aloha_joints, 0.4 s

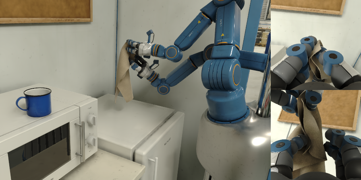R joints -40 92 -5 59 -35 -88 92, 476 386 1185, 17 76 62, 90 -37 21, 31, tips 0 -28 116, 15 26 117, -15 26 117. L joints -56 50 -85 143 29 -61 116, 443 406 1265, 69 72 7, 71 -69 14, 0, tips 0 5 116, 19 -7 119, -17 -10 120. Torso joints 287. Camera -715 722 1426, 91 -27 -31, -27 -96 5
[-0.970, 0.874, -1.476, 2.488, 0.510, -1.070, 2.019, 0.00, 0.000, 0.005, 0.116, 0.019, -0.007, 0.119, -0.017, -0.010, 0.120, -0.698, 1.603, -0.086, 1.022, -0.612, -1.537, 1.600, 0.27, 0.000, -0.028, 0.116, 0.015, 0.026, 0.117, -0.015, 0.026, 0.117, 0.287]

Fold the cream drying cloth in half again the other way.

[-0.970, 0.874, -1.476, 2.488, 0.510, -1.071, 2.019, 0.00, 0.000, -0.011, 0.104, 0.015, 0.006, 0.111, -0.016, 0.008, 0.110, -0.698, 1.603, -0.086, 1.023, -0.612, -1.537, 1.600, 0.27, 0.000, -0.027, 0.116, 0.015, 0.026, 0.117, -0.015, 0.027, 0.117, 0.287]
